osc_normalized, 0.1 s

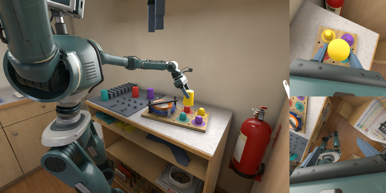R 361 -209 1374, 0 0 -100, 0 -100 0, 110. L 652 174 1009, 47 -33 -82, -57 -82 1, 59. Base. Camera 284 -641 1341, 10 92 -37, 99 -11 -2

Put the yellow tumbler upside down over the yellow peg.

[0.000, 0.000, 0.000, 0.000, 0.000, 0.000, -1.00, 0.000, 0.000, 0.000, 0.000, 0.000, 0.000, 0.00, 0.102, -0.103, 0.033]
